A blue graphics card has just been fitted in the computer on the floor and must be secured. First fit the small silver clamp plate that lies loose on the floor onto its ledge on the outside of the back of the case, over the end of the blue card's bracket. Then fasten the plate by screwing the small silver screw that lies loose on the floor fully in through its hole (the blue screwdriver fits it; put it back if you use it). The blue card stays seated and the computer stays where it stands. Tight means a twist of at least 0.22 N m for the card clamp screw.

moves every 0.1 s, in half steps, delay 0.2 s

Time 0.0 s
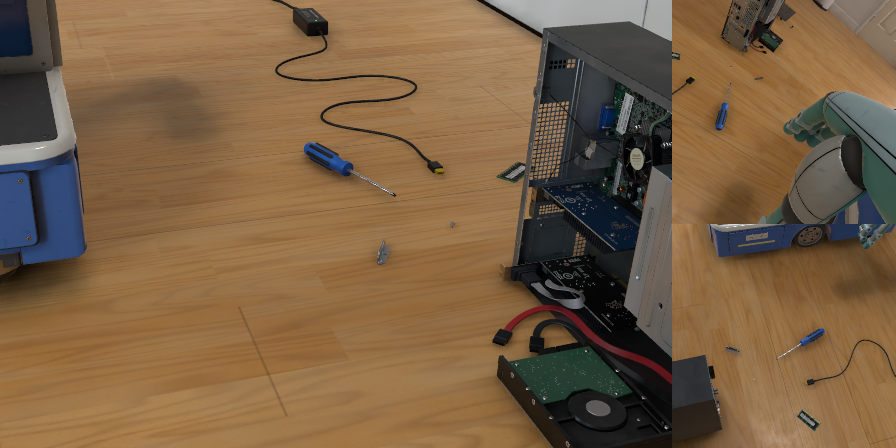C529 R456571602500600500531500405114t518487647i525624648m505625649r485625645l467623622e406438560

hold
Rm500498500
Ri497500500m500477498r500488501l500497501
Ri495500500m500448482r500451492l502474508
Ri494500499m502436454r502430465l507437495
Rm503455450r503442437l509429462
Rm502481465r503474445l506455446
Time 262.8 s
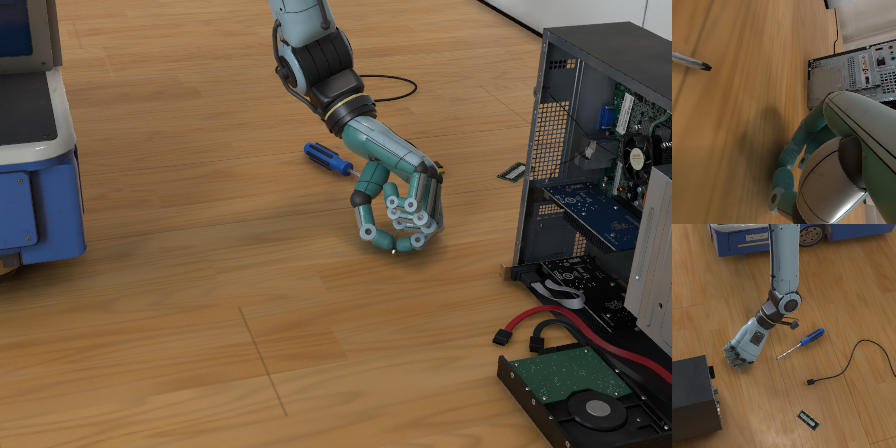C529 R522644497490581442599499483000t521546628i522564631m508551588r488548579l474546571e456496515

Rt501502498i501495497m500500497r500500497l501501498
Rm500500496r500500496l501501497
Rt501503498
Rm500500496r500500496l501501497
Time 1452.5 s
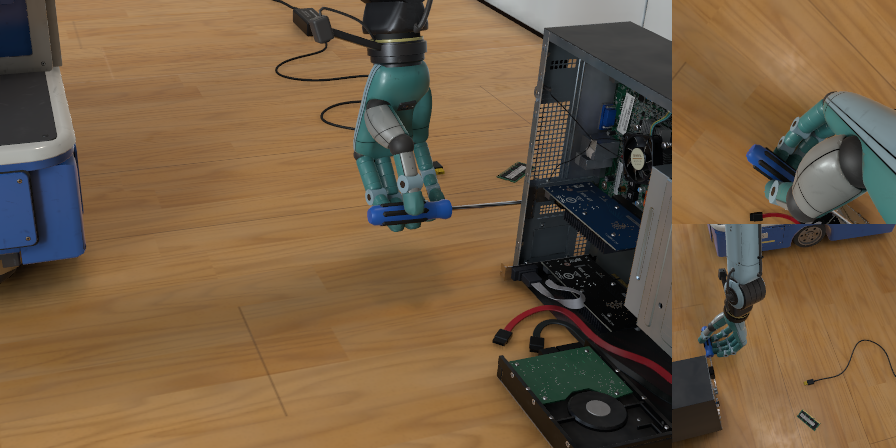C529 R523622480530563429477577559018t518538647i526574649m505574649r485571644l467573630e465467495

R499512509465504485500
R500508504457500485500
R501502494466494491500
R503496483480486495500
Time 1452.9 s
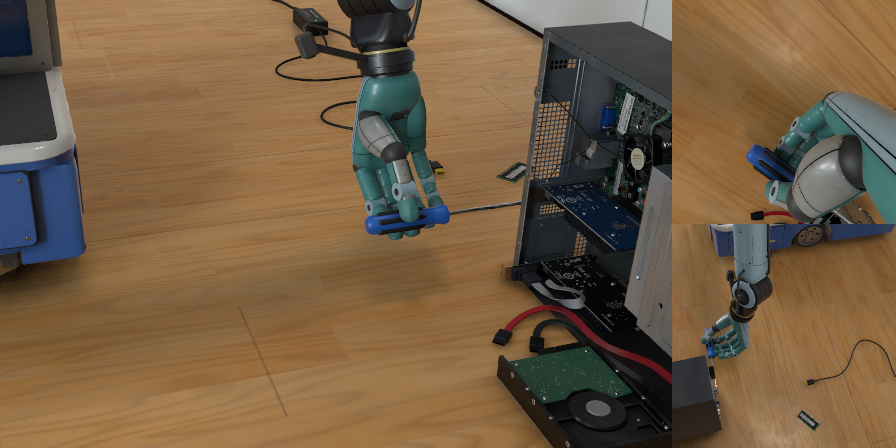C529 R523624481532551420486586550018t518538647i526574649m505574649r485571644l467573630e458475500

R504492482502486504500
R504490486523488509500
R502490492535494515500
R502488497542500516500
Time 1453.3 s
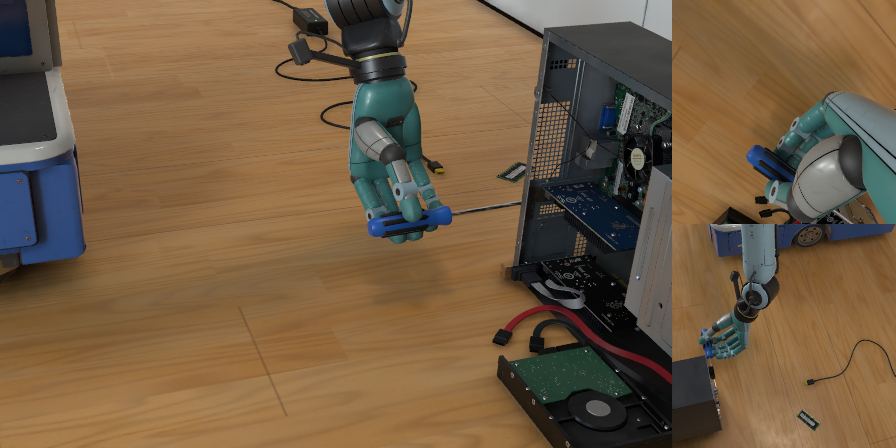C529 R523623479537548420483588545018t518538647i526574649m505574649r485571644l467573630e457476499

R502484508532510517500
R499480521517520515500
R499486525493518507500
R497494520474512500500
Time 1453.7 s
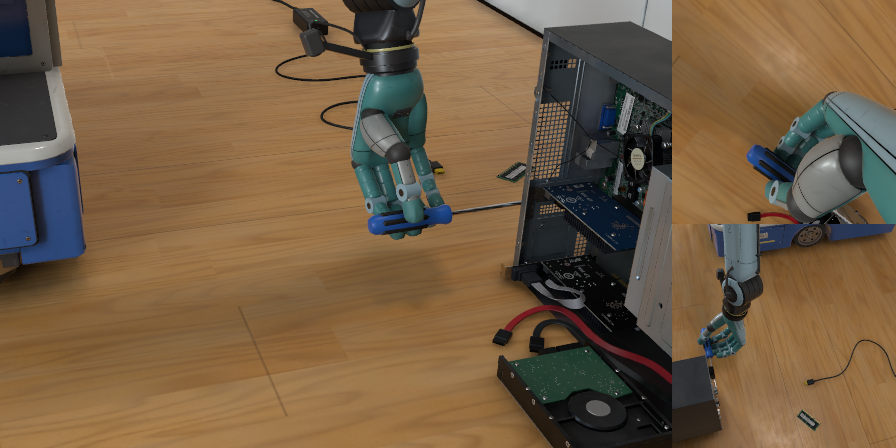C529 R523622480531563429478577559018t518538647i526574649m505574649r485571645l467573630e465466495

R499502513462506493500
R499506506458502488500
R501508498468496487500
R501510491480490487500
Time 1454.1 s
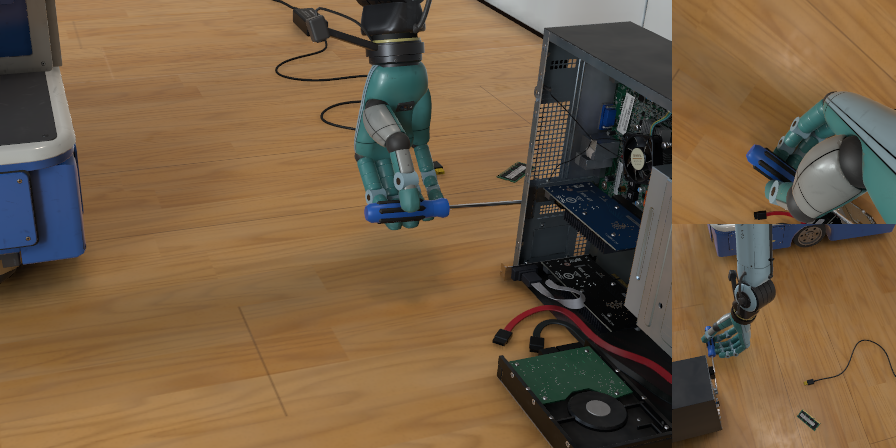C529 R522621482527552419481586548018t518538647i526574649m505574649r485571645l467573630e462472501

hold
R501504494
hold
hold
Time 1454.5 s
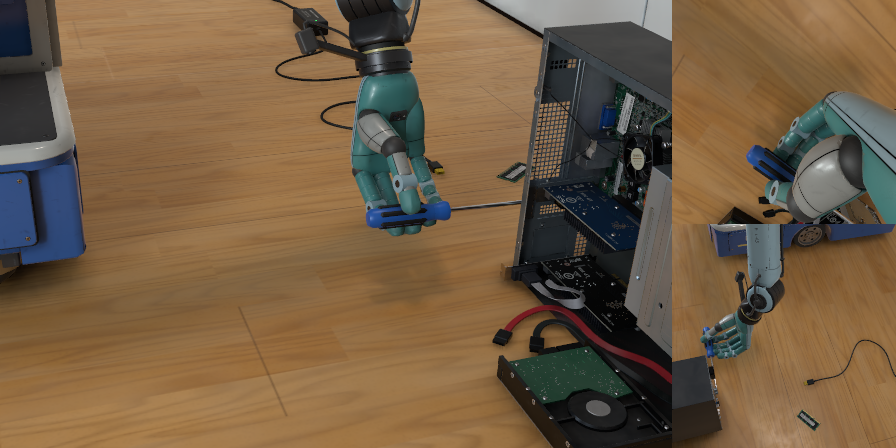C529 R523622480533543416484590540018t518538647i526574649m505574649r485571645l467573630e459477503

hold
R501506498503498495500
R500512496505496491500
R501510494518496494500
R501504494528496501500
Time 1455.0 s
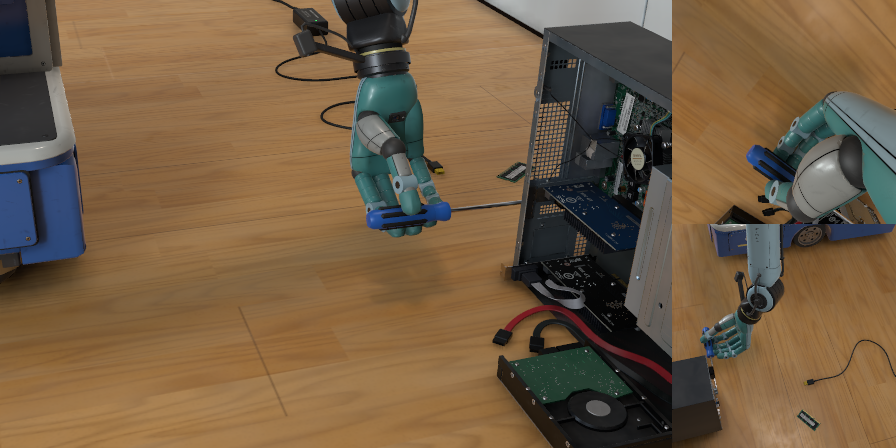C529 R523622480534543417485590540018t518538647i526574649m505574649r485571645l467573630e458477502

R501496494537498509500
R500492496542498512500
R501492494544498516500
R503492495544498516500
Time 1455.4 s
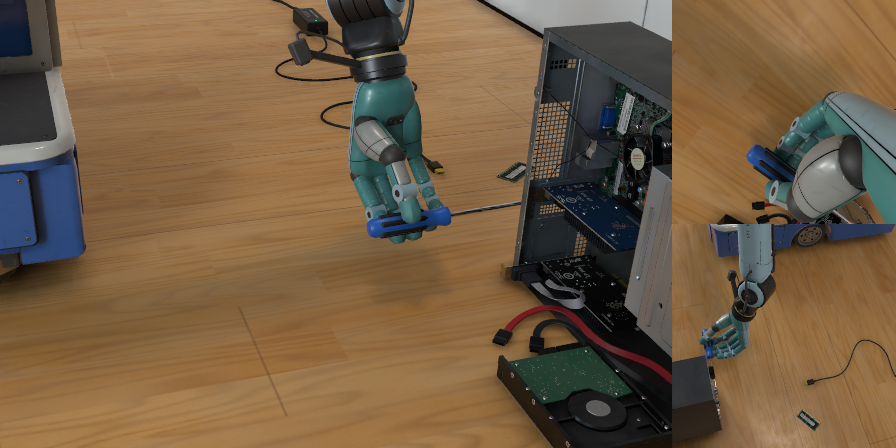C529 R523624480536554424484584552018t518538647i526574649m505574649r485571645l467573630e462470497

R504492493541498514500
R502492492534500509500
R502490492530500509500
R503482499519504514500
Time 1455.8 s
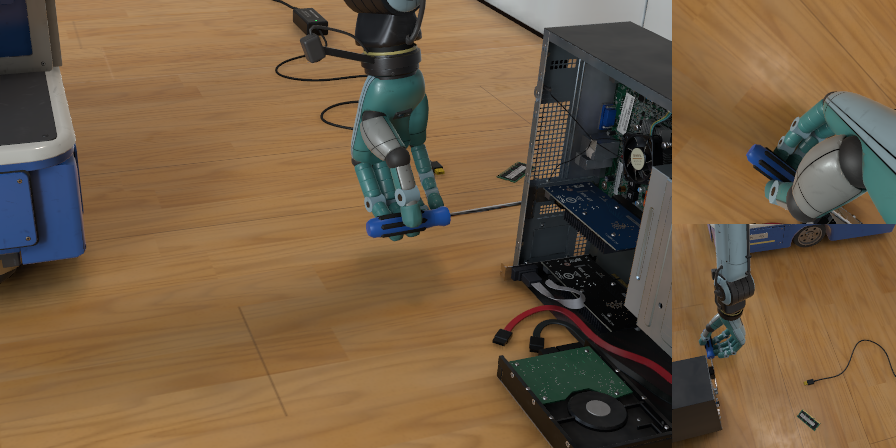C529 R523624480532572438477569569018t518538647i526574649m505574649r485571644l467573630e474461490

R503472507508508521500t500524491m500493497
R502474513491508518500
R500484512474506508500
R498496511462502497500
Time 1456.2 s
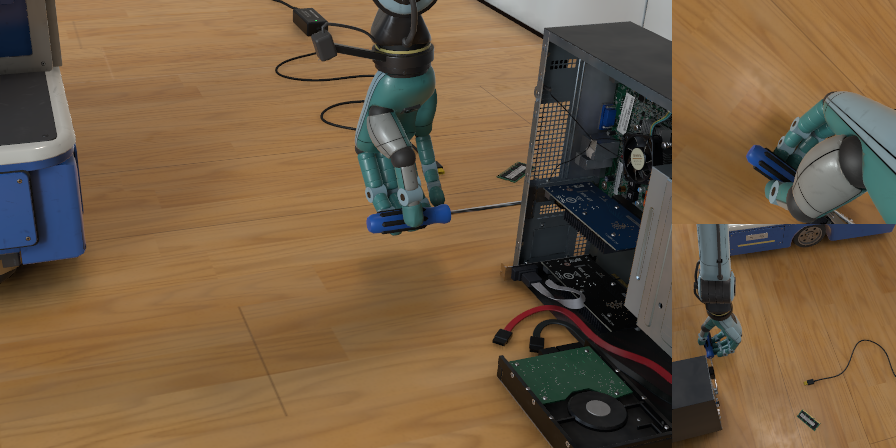C529 R523622480525580445473560575018t518538647i526574649m505574649r485571645l467573630e477458487

R499502509455500489500
R499514502465496481500
R500526493484492473500
R499526490505492480500
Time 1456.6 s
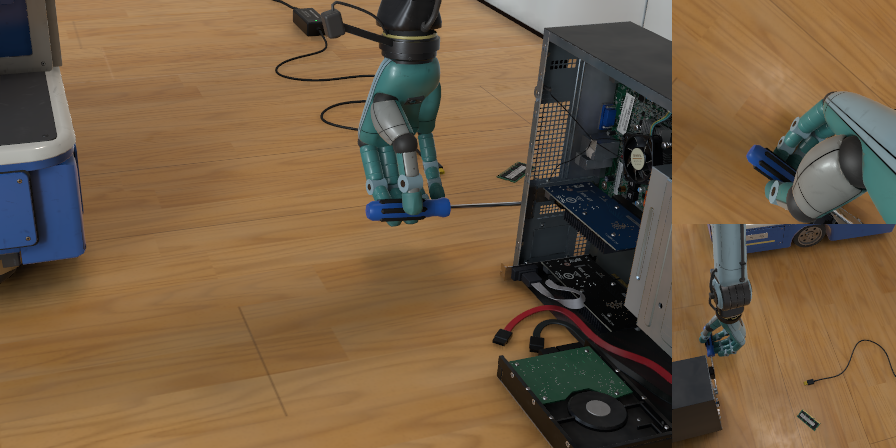C529 R523620481524568431474573563018t518538647i526574649m505574649r485571645l467573630e474461496

R500514493524494491500
R499504497531496503500
R502496497531498507500
R500496496526498507500
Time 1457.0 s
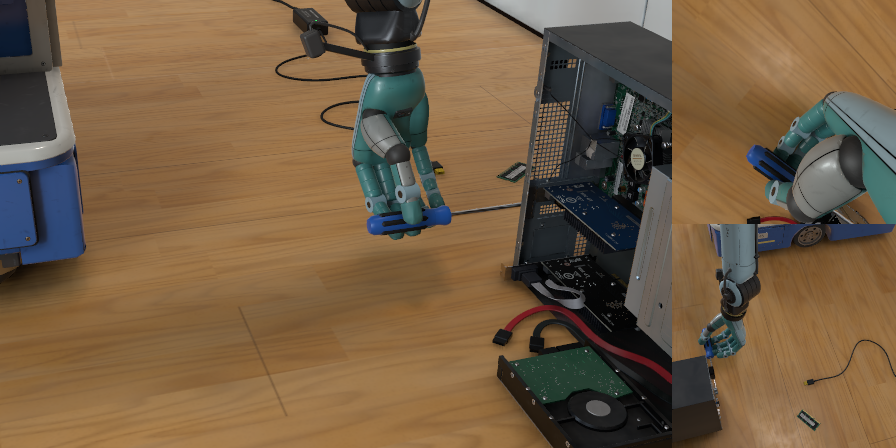C529 R523624480532567433479574564018t518538647i526574649m505574649r485571645l467573630e475461493

R501494494524498507500
R502490497518500509500
R504478505511506516500
R503472511497508520500
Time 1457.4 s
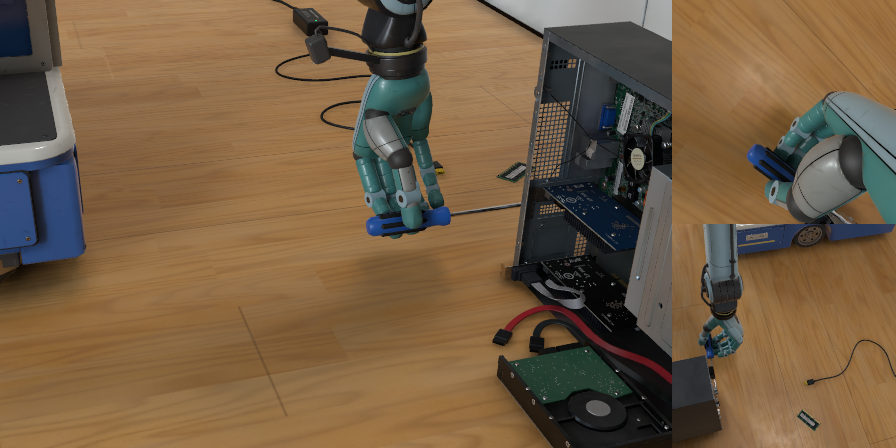C529 R523623480530577444475564573018t518538647i526574649m505574649r485571645l467573630e481457487

R502478513483508513500
R501488510470504503500t501524492
R499498509461500495500
R499506506458498488500
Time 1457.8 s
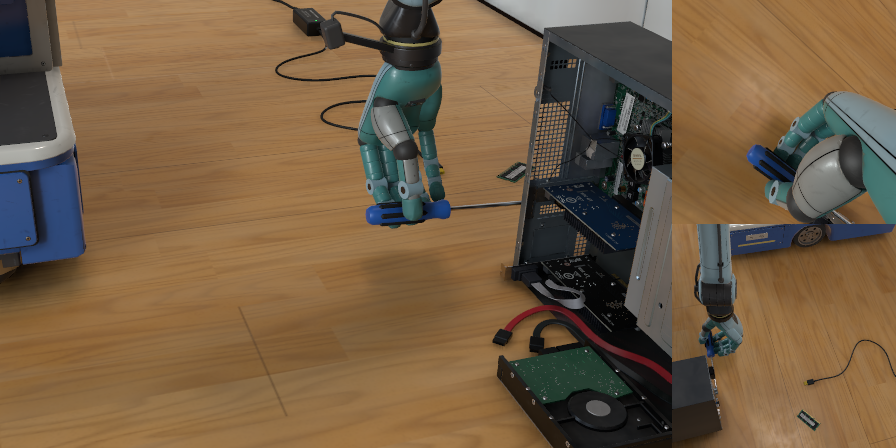C529 R523620481522578442472562573018t518538647i526574649m505574649r485571645l467573630e481456490

R500518500469496478500
R500528493486492473500
R499524490509492482500
R499512494525494494500
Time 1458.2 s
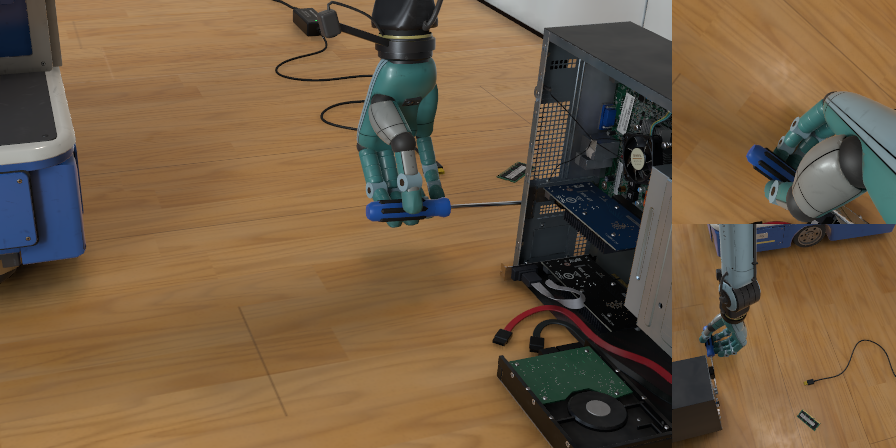C529 R523621480527564428477577560018t518538648i526574649m505574649r485571644l467573630e477461497

R499502497530496504500
R500498496529498506500
R500496496525498506500
R500496493520500505500
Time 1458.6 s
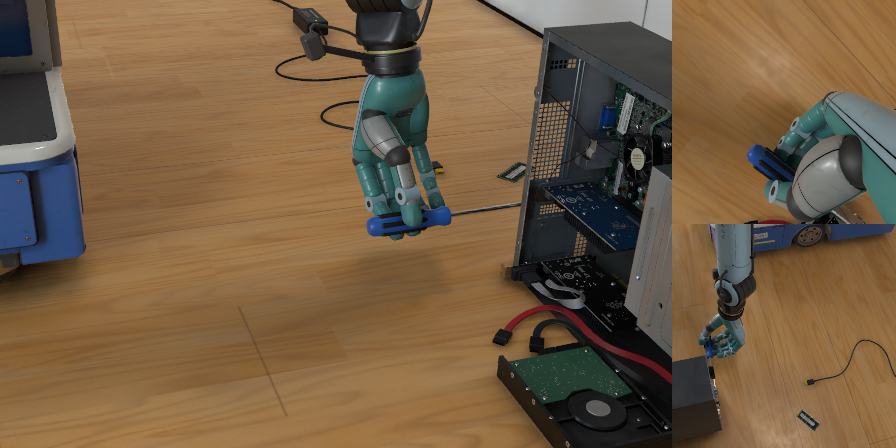C529 R523624480532570436477571567018t518538648i526574649m505574649r485571644l467573630e480458492

R500496496519500507500
R501494503515504507500
R499490516509512508500
R497490520499514506500
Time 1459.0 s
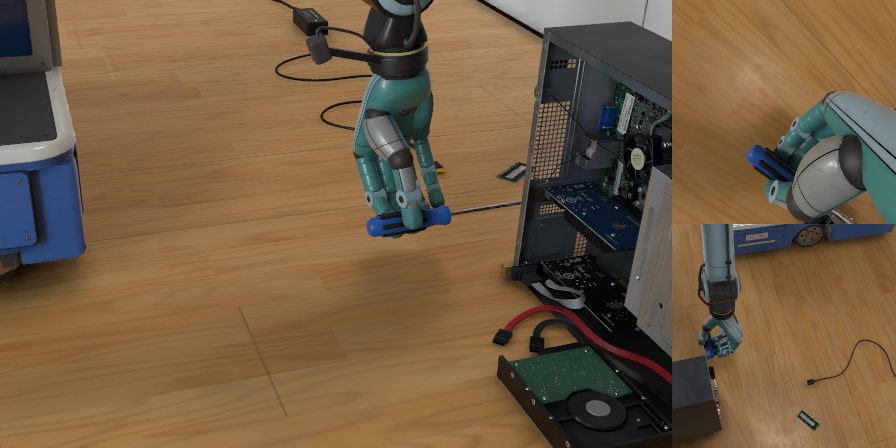C529 R523623479530578444475562574018t518538648i526574649m505574649r485571644l467573630e483456487

R497494517487512502500
R498500511480506497500
R498502508475502494500
R499504506472500492500
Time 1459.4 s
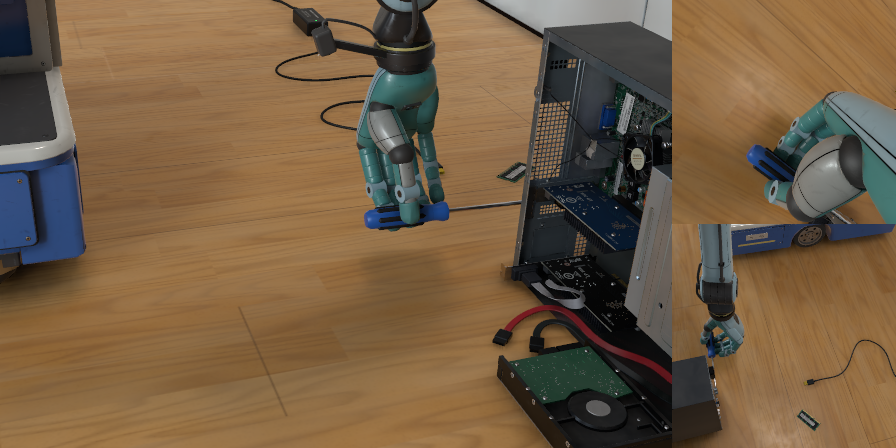C529 R522622482524578442478562575018t518538648i526574649m505574649r485571644l467573630e482456490

R500504507466500491500
R502502501470496491500
R506496494477492495500
R506494490488490497500
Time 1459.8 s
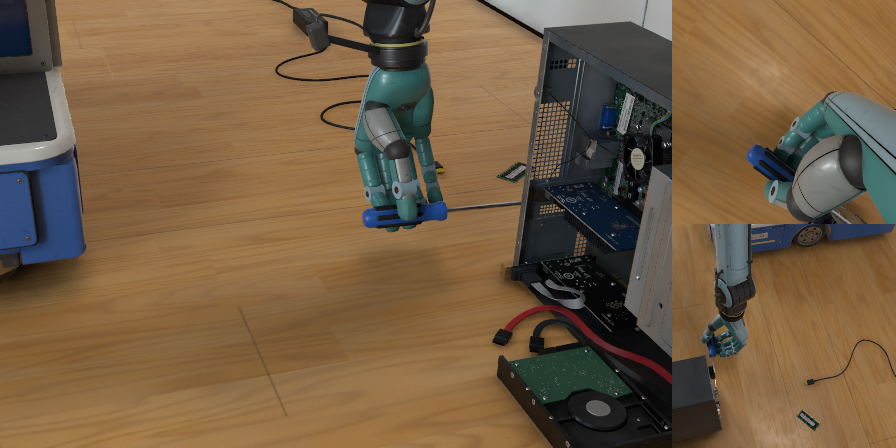C529 R522623482526568431481573565018t518538648i526574649m505574649r485571644l467573630e480460498

R504494490494492501500
hold
R501498498
hold
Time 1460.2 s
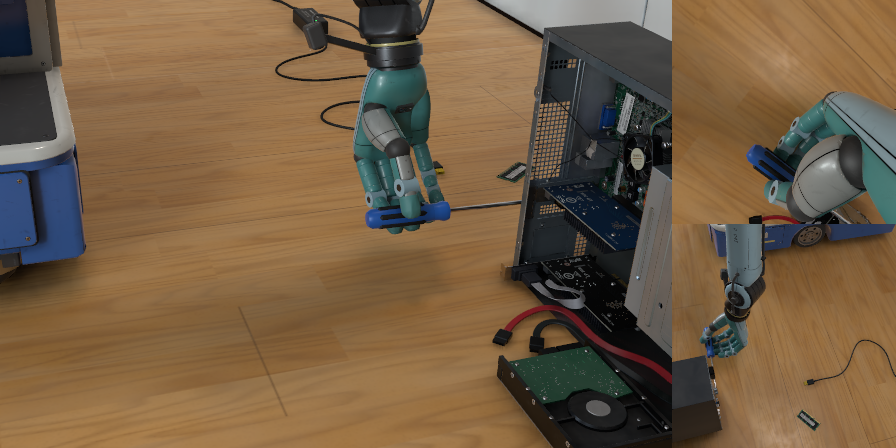C529 R523622480530562428479578559018t518538648i526574649m505574649r485571644l467573630e480460499

hold
R500498507500506500500
R499496513502510501500
R499494513511510505500
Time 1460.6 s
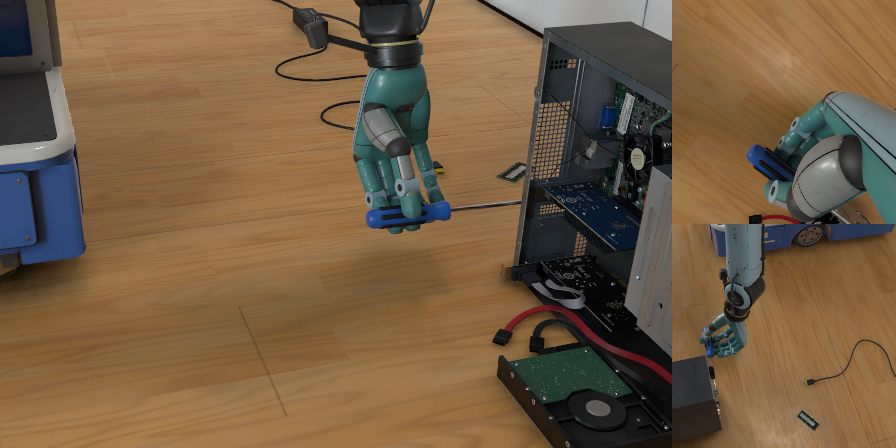C529 R523622480530562428479578559018t518538648i526574649m505574649r485571644l467573630e480460499

R499492506524508507500
R501492498531504510500
R501492494534502509500
R502494492534500509500
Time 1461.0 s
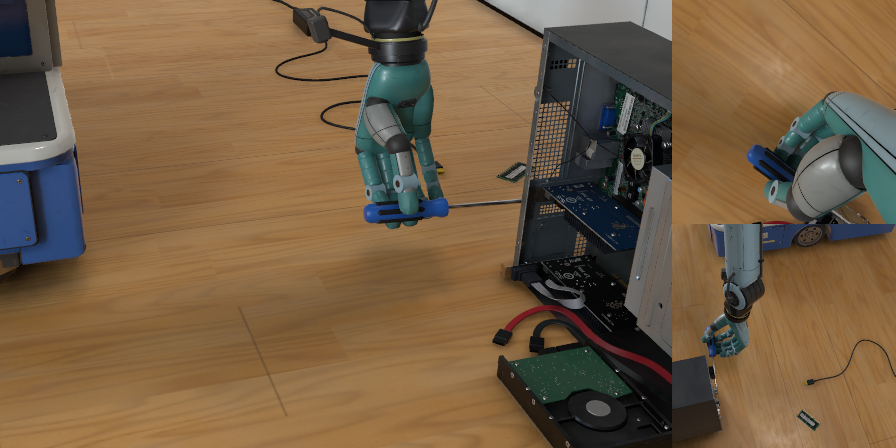C529 R522621482524569432479572566018t518538648i526574649m505574649r485571644l467573630e481458496

R505498484527492505500
R506502471519482500500
R506506468505480496500
R505504477493484493500
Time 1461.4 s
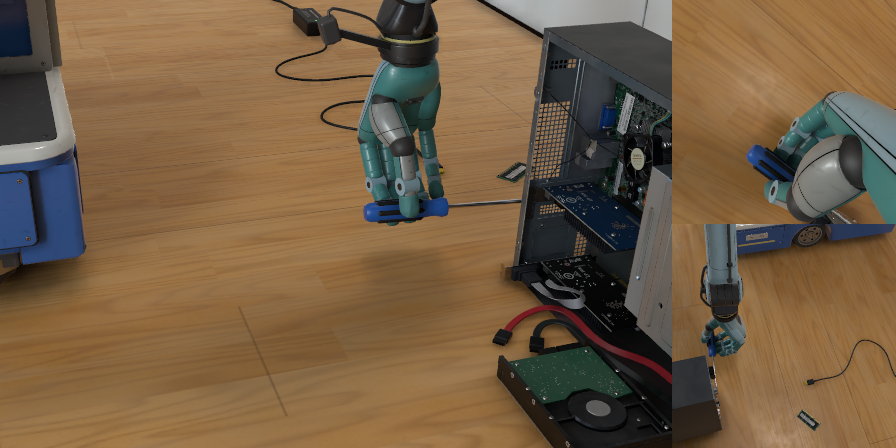C529 R523621481523579444474561575018t518538648i526574649m505574649r485571644l467573630e483455488

R501504491481492493500
R500504500476496493500
R499504506473500490500
R500504507471500489500
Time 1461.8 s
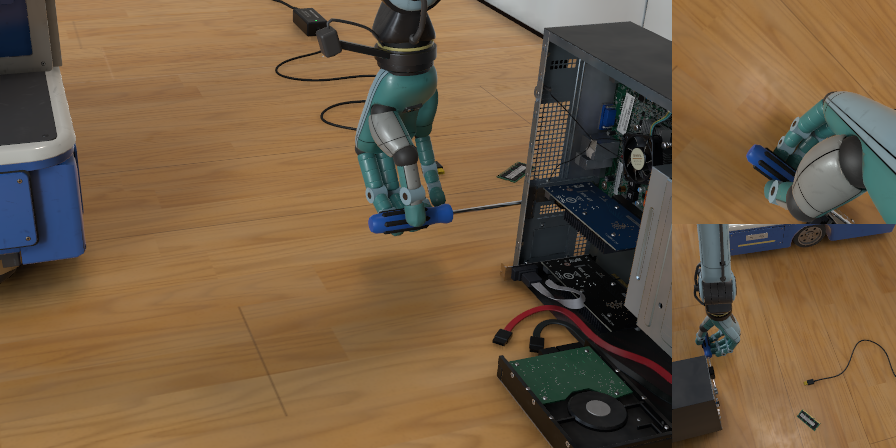C529 R523622478530575441471566569018t518538648i526574649m505574649r485571644l467573630e482456489

R501502510471504487500
R501498522476512493500
R497494531488520497500
R497492528507520504500
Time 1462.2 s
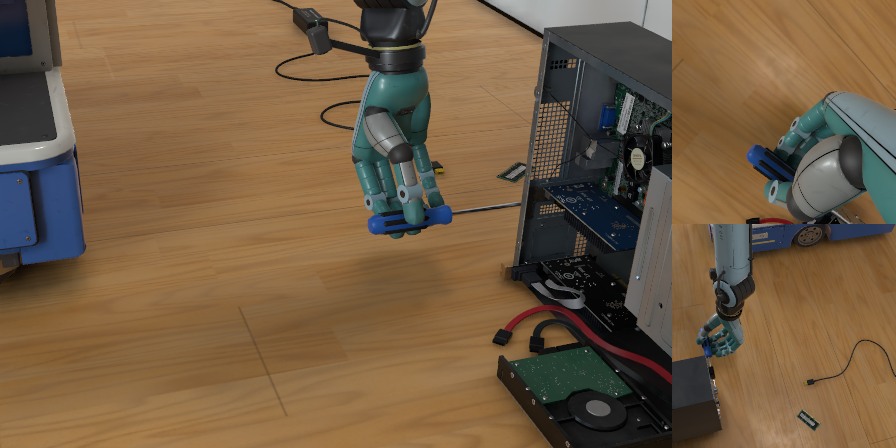C529 R523622479532564431476576560018t518538648i526574649m505574649r485571644l467573630e480459496

R498492515523514509500
R501492503533506511500
R502494497536502510500
R505494491534500507500
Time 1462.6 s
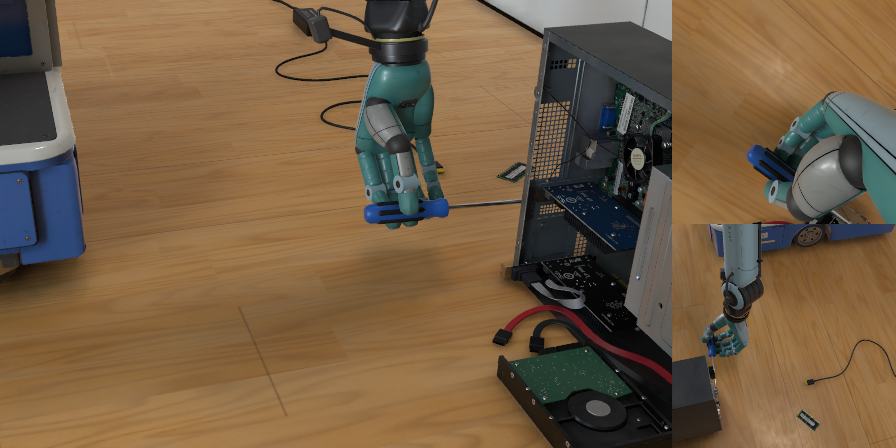C529 R522621482524570432478572566018t518538648i526574649m505574649r485571644l467573630e481458496

R507498481527490502500
R507502469515480498500
R504504470500480496500
R504504482488486493500
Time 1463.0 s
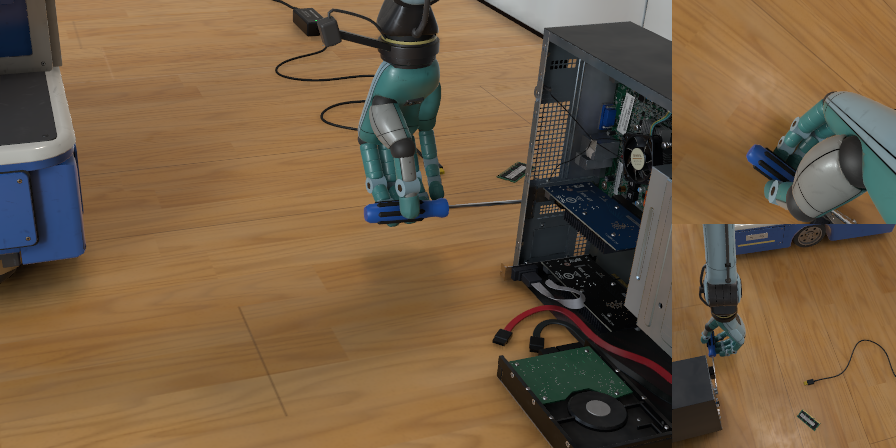C529 R523621481524580444474560575018t518538648i526574649m505574649r485571644l467573630e483455487

R501504494481494493500
R499504502475498491500
R499504506471500489500
R499504506470500488500
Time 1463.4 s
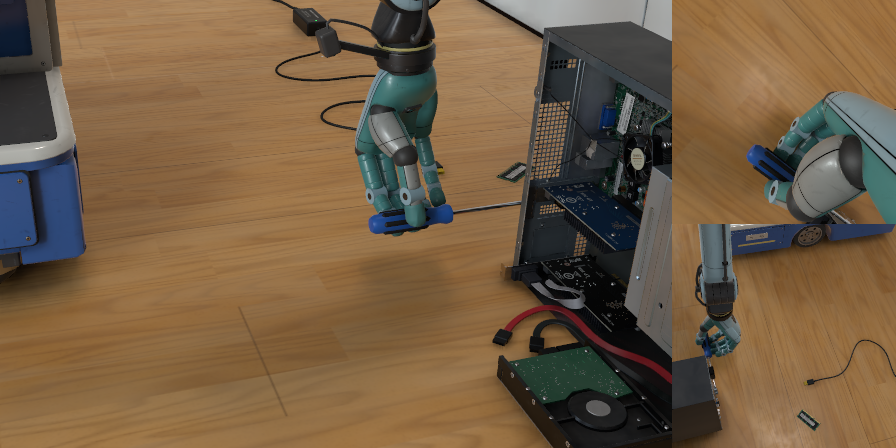C529 R523622478530575440471567569018t518538648i526574649m505574649r485571644l467573630e482456489

R501500514473506490500
R499496528480516495500
R497492531494522501500
R497492524513518506500
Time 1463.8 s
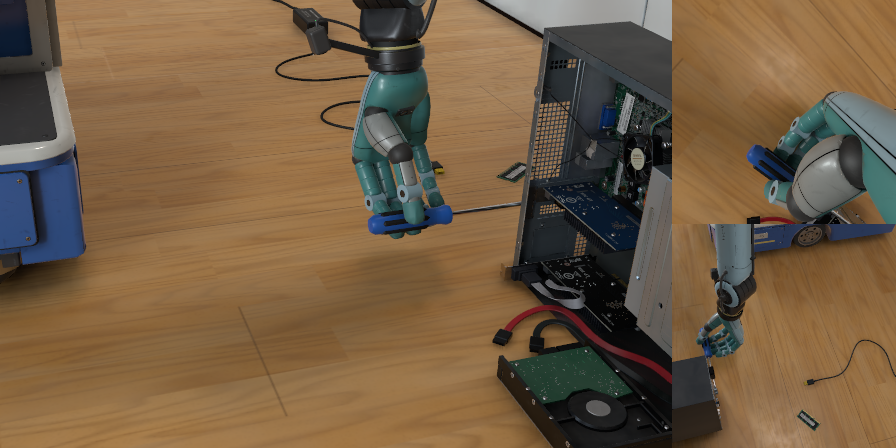C529 R523622479531564430476577560018t518538648i526574649m505574649r485571644l467573630e480459497

R499492509527510510500
R500494500534504509500
R501494494537502509500
R502498492533498504500
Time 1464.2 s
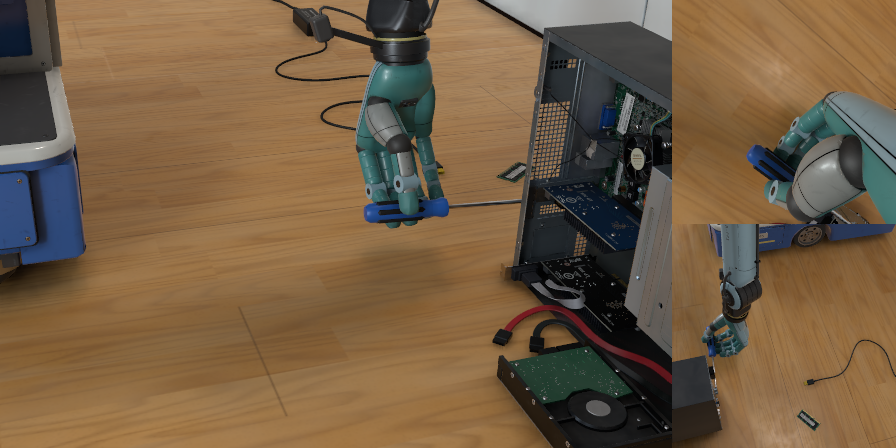C529 R522621482523571434478570568018t518538648i526574649m505574649r485571644l467573630e481457495

R504508486525494494500
R502516485512492488500
R499514486498494487500t500524491i498485495
R500508493489496491500
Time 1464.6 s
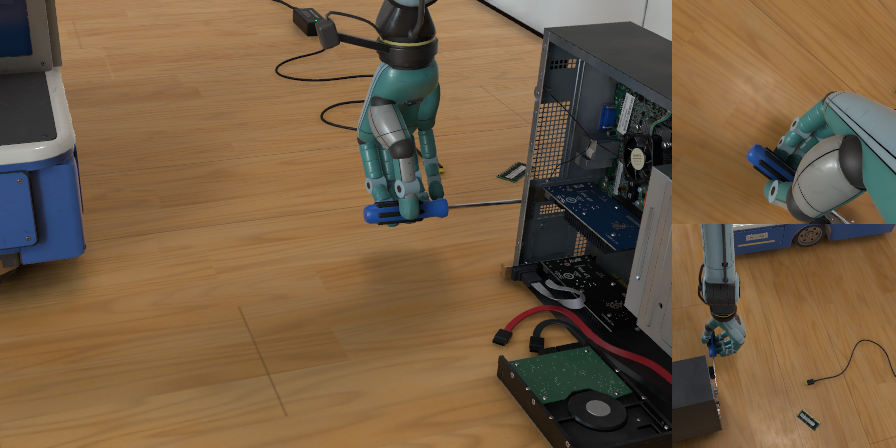C529 R523622481525580445477560577018t518538648i526574649m505574649r485571644l467573630e483456488

R500504500485498493500
R500504504483500494500
R500504504478500494500
R501504506473502490500e470526545
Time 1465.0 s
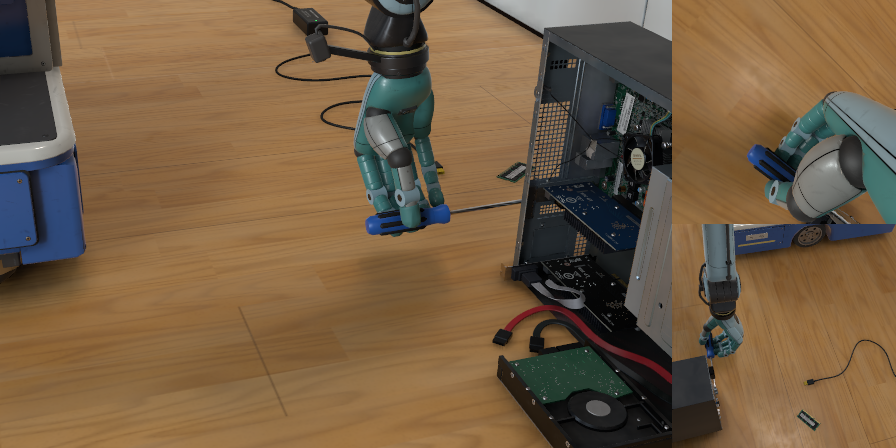C529 R523624480529575441478566572018t518538647i524574649m505574649r485571644l467573630e482457490

R500502504469502490500
R503494502473500495500
R504486500480498502500
R503484499489498507500
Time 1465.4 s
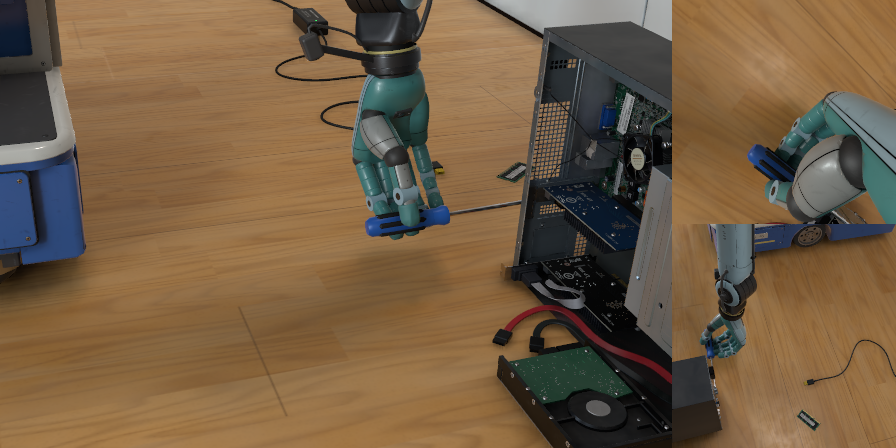C529 R523624480531565431481576562018t518538647i524574649m505574649r485571644l467573630e478461496

hold
hold
hold
hold
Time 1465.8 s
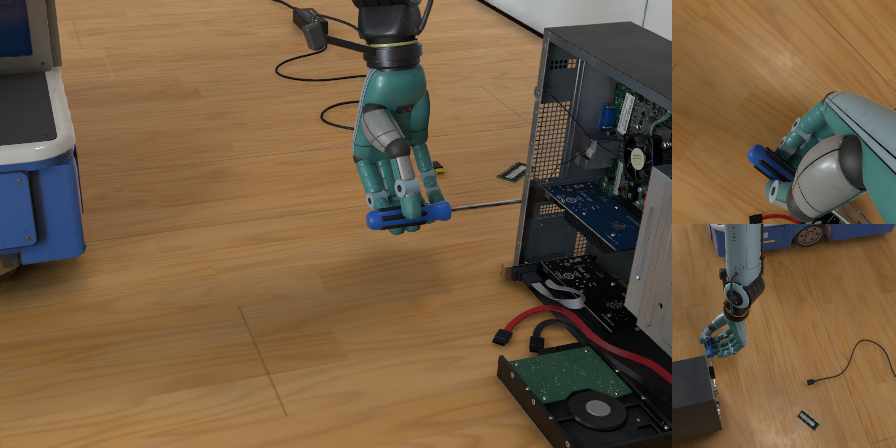C529 R523622480530562428478578558018t518538647i524574649m505574649r485571644l467573630e478460498

hold
R497500501
R494500499
R492500498
hold
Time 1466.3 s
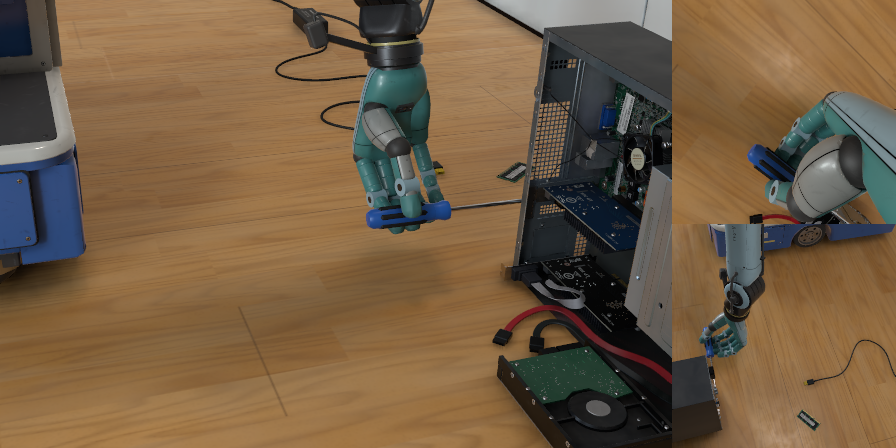C529 R523622480530562428478578558018t518538647i524574649m505574649r485571644l467573630e478460498

hold
hold
R502500501
R504502500
hold
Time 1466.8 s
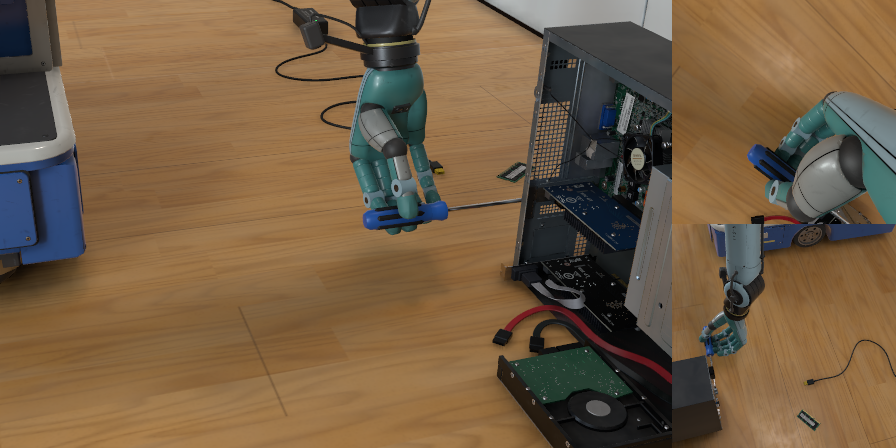C529 R522622480530562428478578558018t518538647i524574649m505574649r485571644l467573630e478460498

Rt499524491r500498500
hold
hold
R499502502
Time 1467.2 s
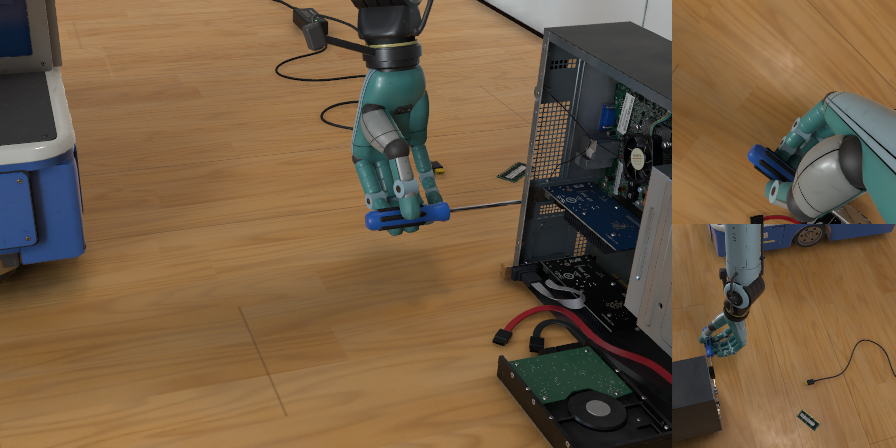C529 R522622480530562428478578558018t517539647i524574649m505574649r485571645l467573630e478461498

R501502503i500485495r501496499
hold
hold
hold
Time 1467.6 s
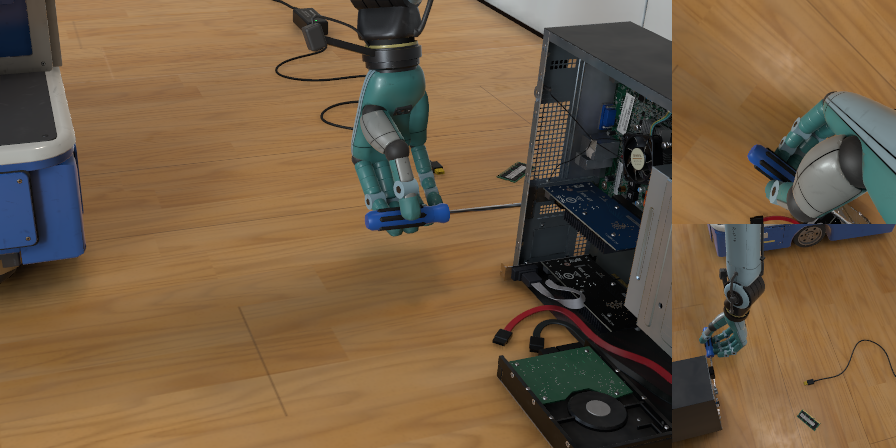C529 R522622480530562428478578558018t517539647i524574649m505574649r485571645l467573630e478461498

hold
R499500502
R497498501
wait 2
R500498500503500499500
hold
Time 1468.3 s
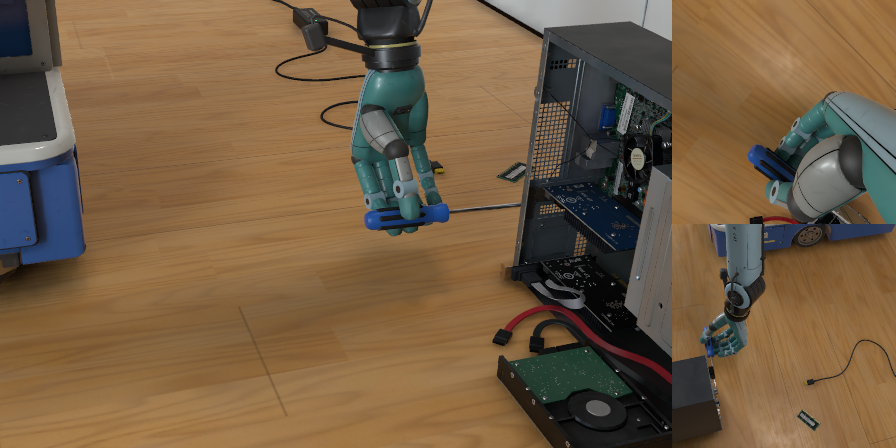C529 R522622480530562428478578558018t517538647i524574649m505574649r485571645l467573630e478461498

hold
R500500500500500500500
hold
hold
R502498501
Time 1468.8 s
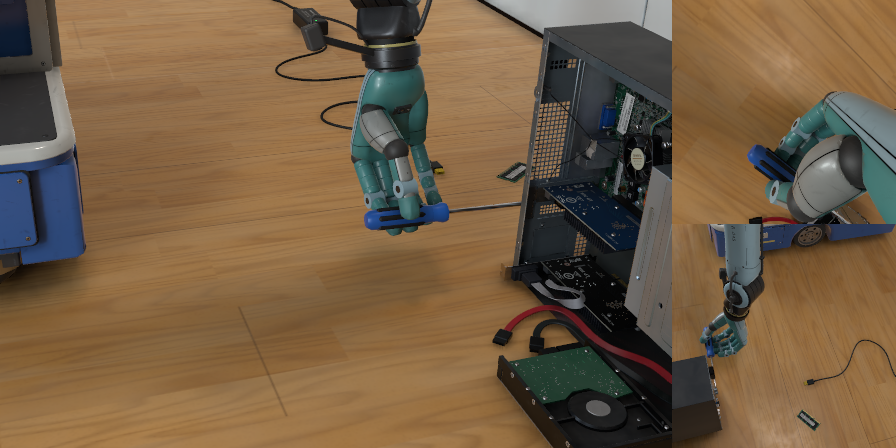C529 R522622480530563428479578559018t517538647i524574649m505574649r485571645l467573630e478461498

R505498503
R508498502
R508498502
hold
hold
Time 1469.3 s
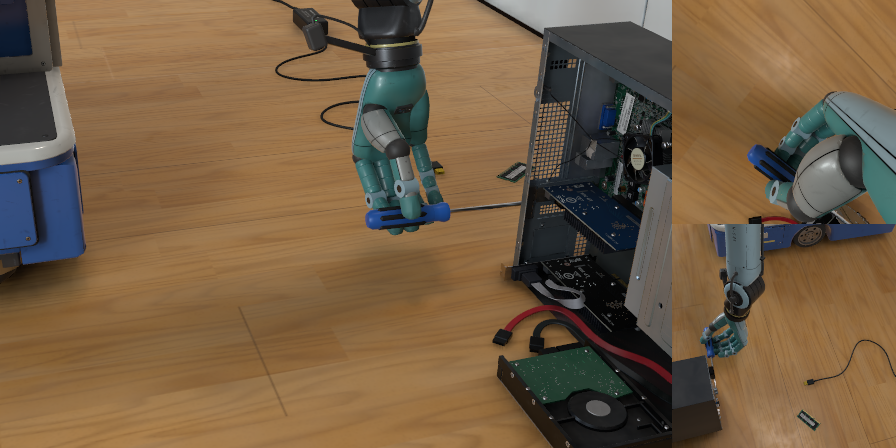C529 R523622481530563428478578559018t518539647i524574649m505574649r485571645l467573630e478461498

R505498503
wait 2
R505500508499504497500
R502500513502508497500
R503500511512508500500
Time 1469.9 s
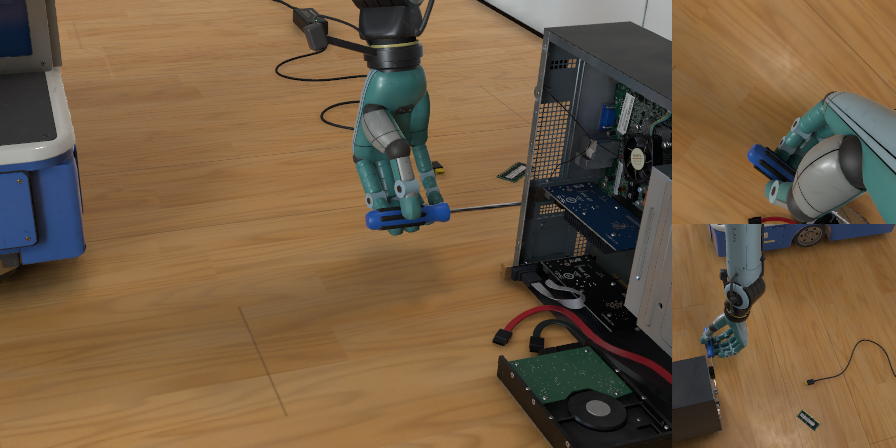C529 R523622481530563428478578559018t518538647i524574649m505574649r485571645l467573630e478461498

R503496507526504504500
R503494499532502508500
R505492496534500507500
R504492493531500507500
